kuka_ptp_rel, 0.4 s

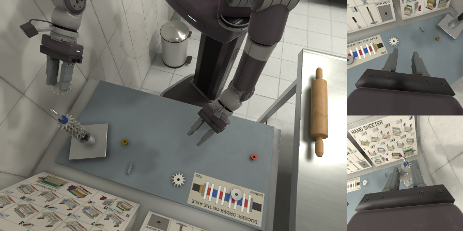R joints -22 23 72 14 12 24 165, 655 74 365, 65 35 -68, 48 -88 1, 33. L joints 52 9 86 76 124 43 10, 387 400 176, 75 3 -67, 4 -100 0, 39. Torso joints 817. Base. Camera 593 534 849, -26 -33 -91, -80 61 1

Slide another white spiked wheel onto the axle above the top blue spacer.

R: PTP_REL {A1 -0.43, A2 5.89, A3 -5.65, A4 -1.25, A5 -1.51, A6 0.90, A7 2.12}
R: GRIP(31.7)
L: PTP_REL {A1 17.24, A2 7.54, A3 -0.59, A4 -4.68, A5 -7.79, A6 2.53, A7 -2.18}
